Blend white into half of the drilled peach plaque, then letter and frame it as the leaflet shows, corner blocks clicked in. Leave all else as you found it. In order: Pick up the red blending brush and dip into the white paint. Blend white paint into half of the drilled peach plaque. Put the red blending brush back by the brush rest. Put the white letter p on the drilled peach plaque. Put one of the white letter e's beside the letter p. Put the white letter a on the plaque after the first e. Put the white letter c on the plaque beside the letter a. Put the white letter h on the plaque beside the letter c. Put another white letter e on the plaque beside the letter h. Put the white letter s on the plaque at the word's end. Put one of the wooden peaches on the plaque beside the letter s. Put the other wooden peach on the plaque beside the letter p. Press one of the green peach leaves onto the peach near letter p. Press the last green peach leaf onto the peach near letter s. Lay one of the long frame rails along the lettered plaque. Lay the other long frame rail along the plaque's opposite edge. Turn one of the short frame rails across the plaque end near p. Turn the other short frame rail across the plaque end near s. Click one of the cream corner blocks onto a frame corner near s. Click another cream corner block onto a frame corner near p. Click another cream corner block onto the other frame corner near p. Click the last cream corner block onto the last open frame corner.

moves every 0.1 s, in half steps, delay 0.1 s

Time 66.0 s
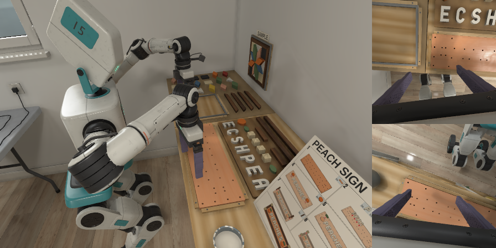C534 R495635386500600500465500594128e450575326 L492622472500600500535500406128e438568523

hold
R500496500 L500496500
R500488500e500488500 L500488500e500488500
R500476500e500474500 L500476500e500474500
R500466500e500464500 L500466500e500464500
R500456500e500460500 L500456500e500460500
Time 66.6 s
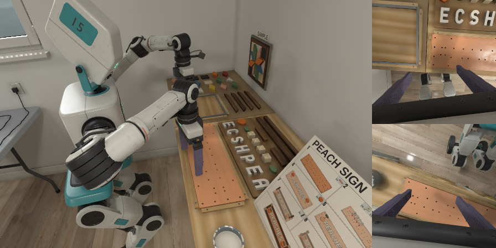C534 R495630386500600500465500594128e449570326 L492617472500600500535500406128e438563523

R500446500e498454501 L500446500e499456496
R500452500e498456501 L500452500e499456498
R500460500e500458500 L500460500e500458500
R500462500e500460500 L500462500e501460502
R500460500e500460500 L500460500e500460500
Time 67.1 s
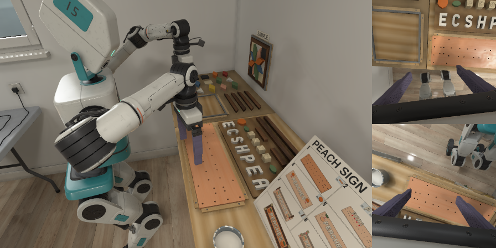C534 R495617386500600500465500594128e449558327 L492604472500600500535500406128e438551523

R500458500e500460500 L500458500e500460500
R500460500e500460500 L500460500e500460500
R500462500e500460500 L500462500e500460500
R500460500e500460500 L500460500e500460500
R500460500e500460500 L500458500e500460500
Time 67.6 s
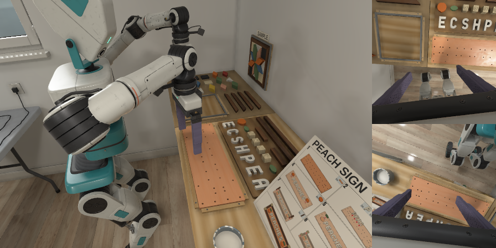C534 R495606386500600500465500594128e449547327 L492593472500600500535500406128e438540523

R500462500e500460500 L500460500e500460500
R500462500e500460500 L500462500e500460500
R500460500e500460500 L500462500e500460500
R500460500e500460500 L500460500e500460500
R500462500e500460500 L500462500e501460502
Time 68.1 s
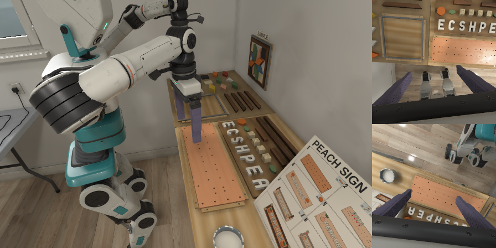C534 R495595386500600500465500594128e449536327 L492582472500600500535500406128e438529523

R500468500e502462499 L500468500e501462504
R500478500e503472498 L500480500e501470504
L500492500
R500498500 L500498500
hold
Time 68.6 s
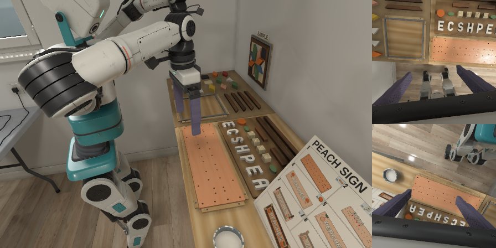C534 R495591386500600500465500594128e450530326 L491577472500600500535500406128e438523523

hold
hold
hold
B502500493
B507500479
L502500499 B512500462
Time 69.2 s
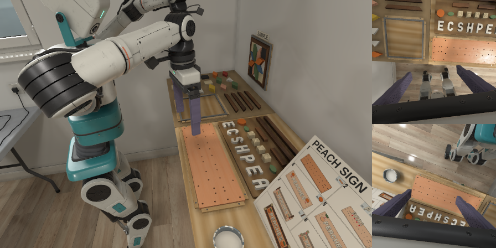C534 R494590384500600500467500594128e448530325 L492577471500600500533500406128e441523522

B516499449
R500500497 B518499439
R498500497 L500500497 B520499433
B521499432
B521499434
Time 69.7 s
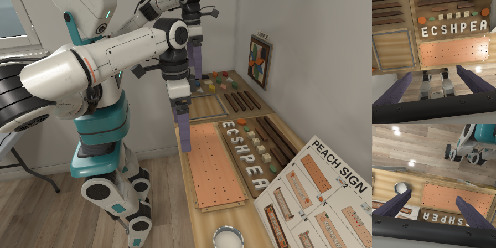C534 R489590365500600500488500599128e429530316 L506577449500600500512500401128e469523510

B518499441
R500500500 B515499451
B511499464
B506500480
R501498502 L500498503
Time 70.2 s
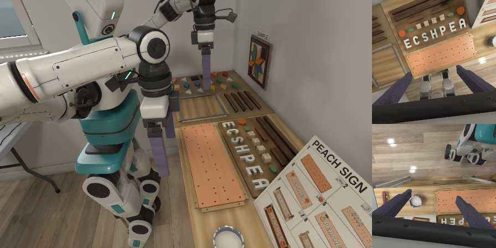C534 R482590349500600500506500600128e416530313 L513577430500600500494500400128e485523498

R501498504 L498498504
hold
hold
hold
hold
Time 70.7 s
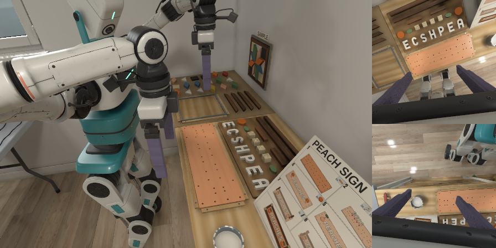C534 R481590349500600500507500600128e416530313 L513577429500600500493500400128e486523498

R503500500502504499500
R509502496506512498500
R517504492512522496500e492508496
R523506490515532494500e486510495
R529506486520540493500e484516492
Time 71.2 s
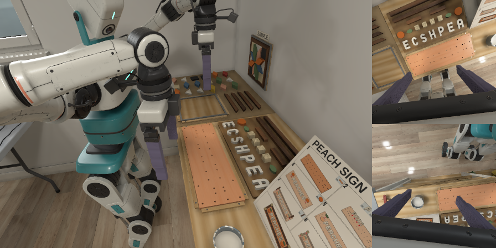C534 R484591348503600506519494598128e414532312 L514577429500600500493500400128e486523498

R537508480524548492500e484524489
R546510471528556491500e484526489
R551512464531562492500e482528489
R556514455534568492500e482532489
R558520444536574495500e484534489
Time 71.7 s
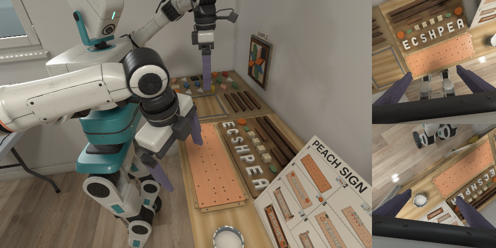C534 R496594341518595527563468571128e409539309 L513577429500600500493500400128e486523498

R560526433539578496500e486540488
R561532424540580497500e489544488
R558538417542580499500e494544489
R554546409541580502500e496544491
R551554404542580503500e501542492
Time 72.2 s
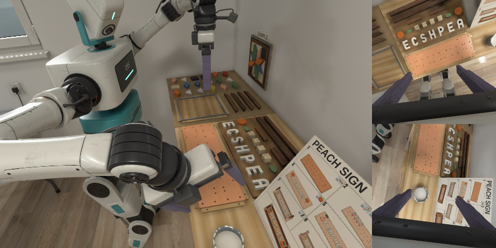C534 R512602320545581538588453494128e407551306 L513577429500600500493500400128e486523498

R544564402541578504500e505540494
R537568402538574504500e506536495
R529572406535570506500e509538496
R522570409532566506500e512534496
R516570415528562504500e513526498
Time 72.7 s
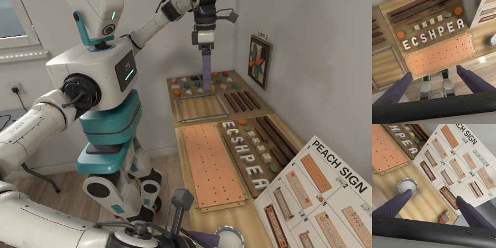C534 R522620294565571528560474424128e410563305 L513577429500600500493500400128e486523498

R511566422524558505500
R506560428521550504500
R505552436517544502500
R502544446511538502500
R501536454508530501500e512512499
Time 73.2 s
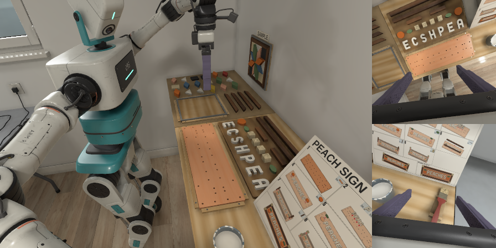C534 R525637275572569509518495402128e414569305 L513577429500600500493500400128e486523498

R500526463507524500500e512506499
R500516473504518499500e509502498
R498512487501510502500e504502499
Re502500499
R500500500
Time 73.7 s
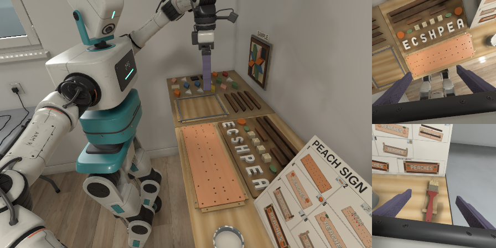C534 R525642267572569501501500400128e416570305 L513577429500600500493500400128e486523498

R500500500500500500500
hold
R500500500500500500460
R501510502500500500460
R504524505500502500460
R505538506
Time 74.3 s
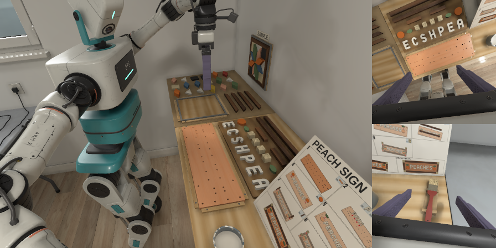C534 R525644268572569500500500400128e417571305 L513577429500600500493500400128e486523498

R504544505500502500460
R502542503502502499460
R501536502500500500460
R500530503500500500477
R500524500
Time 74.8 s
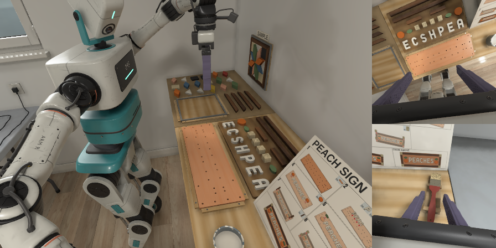C534 R526655269572569500500500400040e420576306 L513577429500600500493500400128e486523498

R500516500
R500506500
hold
R499500498500500500460
hold
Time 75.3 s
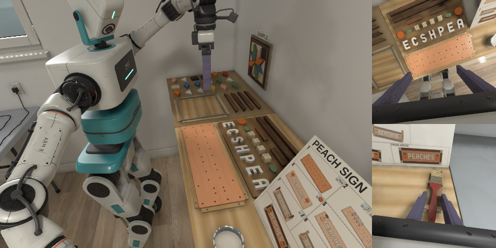C534 R526657269572569500499501400040e420578306 L513577429500600500493500400128e486523498

hold
hold
hold
hold
R500488500 L495500514
R500474503500500503500 L490502533
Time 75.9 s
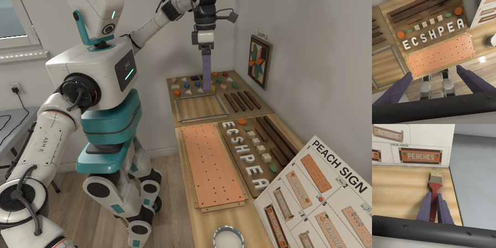C534 R526657269572569500499501400016e420578306 L513577429500600500493500400128e486523498

R498460511500504507500 L480502560
R497454522503508510500 L473502580
R492452533502512516500 L474502582
R490456543504516522500 L476502575e484498575
R488458547505520526500 L475502574
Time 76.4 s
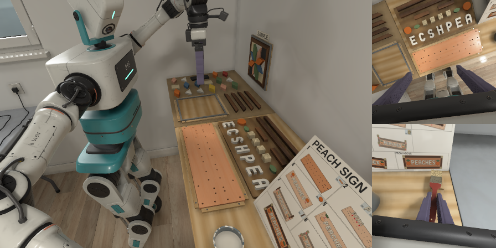C534 R524646275564576496492501400016e415569305 L508578447501600500493500400128e483522520

R484456555506524531500 L472504586
R481454564506526535500 L470504597
R482458569508528537500 L467502602e460516593
R480466570512530536500 L467504602e453518590
R480472573515528536500 L468504601e449526586
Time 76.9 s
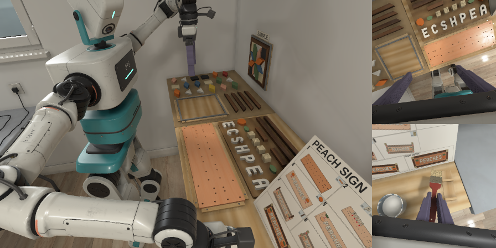C534 R520634291537592489468501405016e421569305 L499579472501600499493499400128e473526545

R480474577516528535500 L467504602e446534581
R480476580518528534500 L467504602e442538576
R481476582519528536500 L467502602e438542571
R481478582522528533500 L467502602e435546566
R483482580524526532500 L468504601
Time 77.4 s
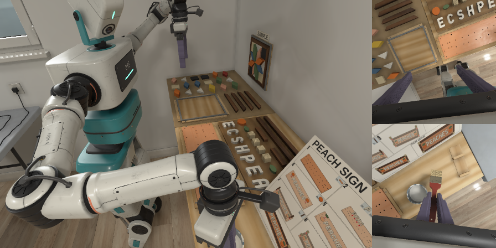C534 R514627312504600499444501417016e439573310 L490580500501600499493499400128e456538566

R485484576523526528500 L469504598
R487486570521524524500e540498517 L472502589
R490488550516516518500e526490511 L479502566e451528524
R493492530511510512500e514492505 L488500541e465508514
R498498514e504496502 L494500519e484500505
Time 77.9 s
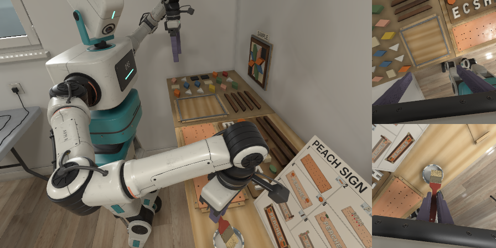C534 R510623329483597517428500431016e448572313 L483581522500600499493499400128e441548576

hold
hold
R500502500
R499514498
R499528498
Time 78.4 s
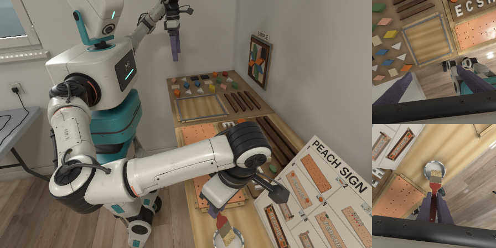C534 R510623330482597519427500431016e448572313 L482581523500600500493500400128e441548576

R499540498
R499548498
R497544500
R500530500
R500502500
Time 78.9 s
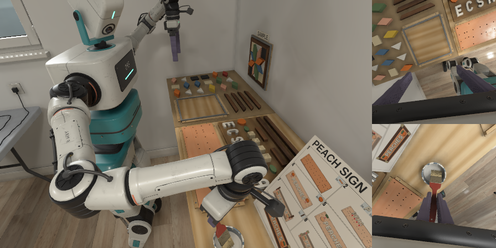C534 R510634330482597519427500431016e447576313 L482581523500600500493500400128e441548576

R500476500
R500454500
R502446506500502500500
R509458526496506498500
R518476551495510496500
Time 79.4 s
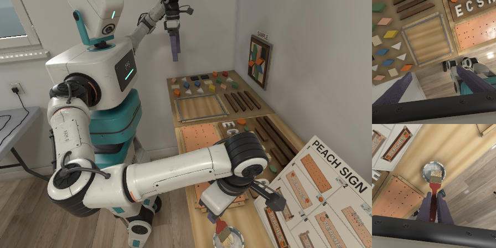C534 R510627330483597519427501432016e447574313 L482581523500600500493500400128e441548576

R528492577491514494500
R534506592488518491500
R536520598488520491500
R538528597488522491500
R538538591488522491500
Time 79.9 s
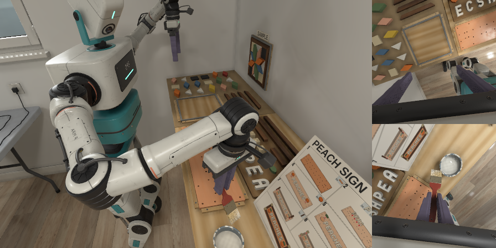C534 R518626353492599511417499445016e457576319 L482581523500600500493500400128e441548576

R536546585488520491500
R530548577488518491500
R526544568490516493500
R516540551495510496500
R506534538
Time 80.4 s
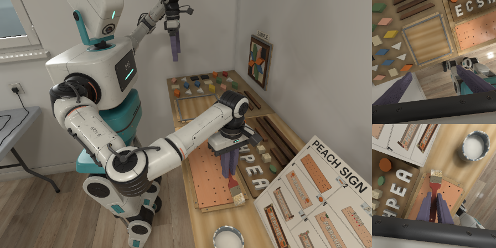C534 R527638375500600501408500460016e468582330 L482581523500600500493500400128e441548576

R496522545
R491508564
R487502580
R488502587
R487500590
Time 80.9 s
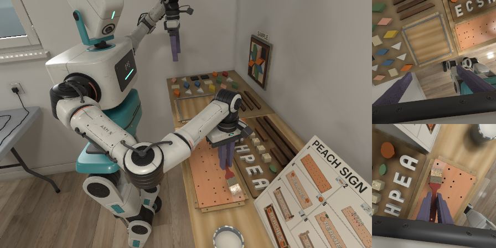C534 R525642391500600500408500461016e474585339 L482581523500600500493500400128e441548576

R487500590
R487500590
R487500590
R487502590
R487502590
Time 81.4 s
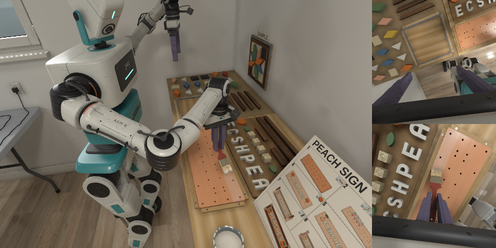C534 R522642413500600500408500461016e481586351 L482581523500600500493500400128e441548576

R487500590
R487500590
R487502590
R489498586
R491480564
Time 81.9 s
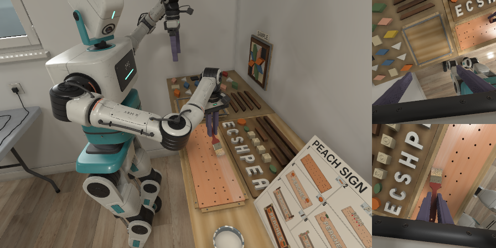C534 R517643440500600500408500461016e487586375 L482581523500600500493500400128e441548576

R494468532
R500476473
R504490422500500500500
R506498395
R506502391
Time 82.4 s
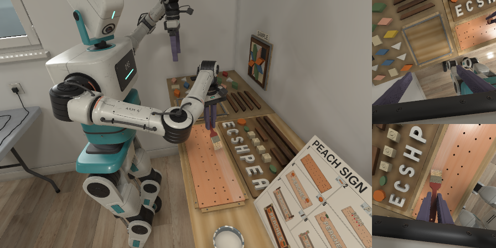C534 R517638436501600501408501461016e486585365 L482581523500600500493500400128e441548576

R507502392
R507500392
R506500391
R507500390
R507502392
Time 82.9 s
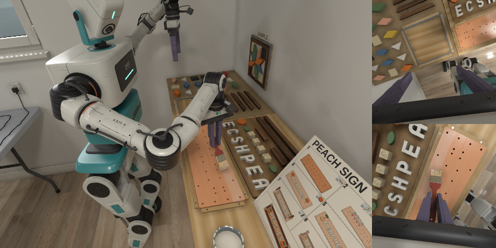C534 R519638406501600501408501460016e476584342 L482581523500600500493500400128e441548576

R505502394
R506500395
R507500402
R505500426
R504500455
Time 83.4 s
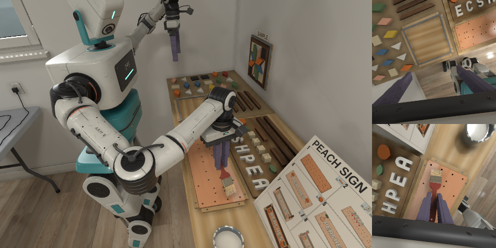C534 R521638380500600501408500460016e467583329 L482581523500600500493500400128e441548576

R502500479
hold
hold
hold
R499510508
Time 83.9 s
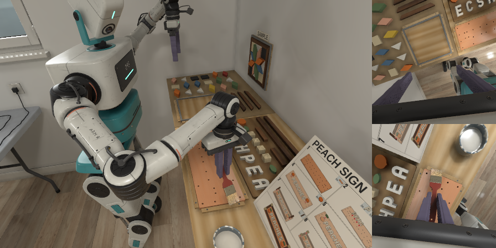C534 R521638374500600500408500461016e464582326 L482581523500600500493500400128e441548576

R498520517
R494522529
R494518542
R491510562
R489504578
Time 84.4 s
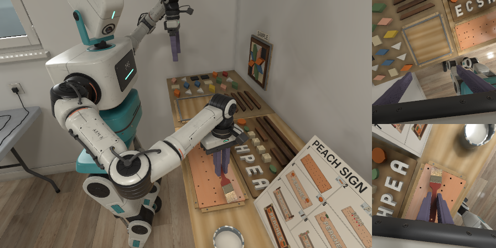C534 R520643382500600500408500461016e467585331 L482581523500600500493500400128e441548576

R489502586
R489500586
R488500587
R488502587
R488502587e532502556
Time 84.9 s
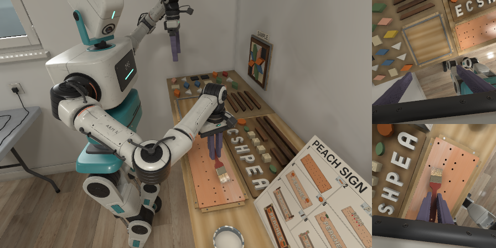C534 R517643405500600500408500461016e477588345 L482581523500600500493500400128e441548576

R488500587
R488500587
R488500587
R488502587
R488500587
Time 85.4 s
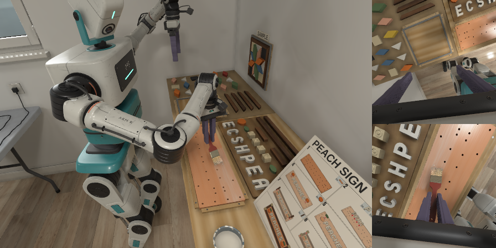C534 R514643426500600500408500461016e483588359 L482581523500600500493500400128e441548576

R488498584
R489494576
R492480543
R496464501503498500500e507472492
R497468452507494502500e500470440
